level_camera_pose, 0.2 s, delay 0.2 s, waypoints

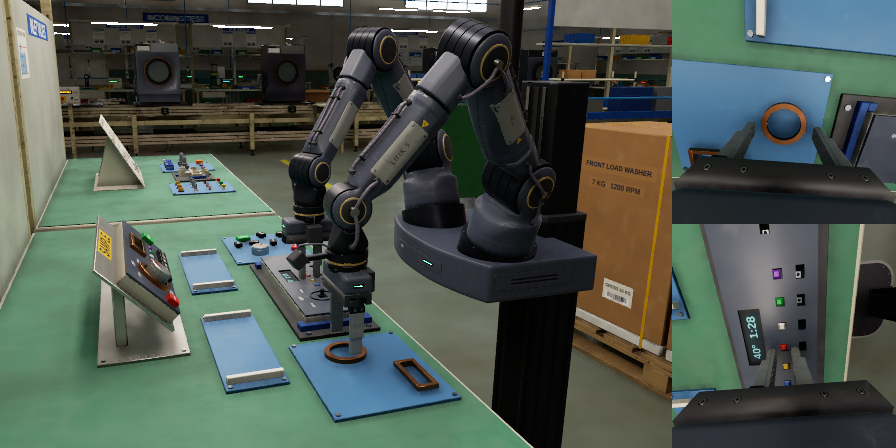R -54 435 1292, -1 100 0, 94 1 33, 21. L 20 440 979, 0 100 0, -33 0 95, 82. Base. Camera 1302, 0 24 97, 100 -1 0
R486609573499600500594501533021 L505610495500600500467500595082 B500500500

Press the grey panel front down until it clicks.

R487614573499600500594501533021 L505610495501600500467500594082
